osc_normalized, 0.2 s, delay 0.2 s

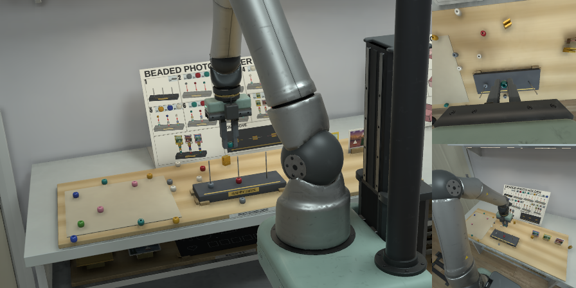R 101 -426 129, 1 0 -100, -100 -3 -1, 15. Base. Camera 416 990 682, -18 -92 -36, -97 22 -6

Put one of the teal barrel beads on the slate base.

[-0.168, 0.087, 0.009, 0.000, 0.000, 0.000, 0.81, 0.000, 0.000, 0.000]
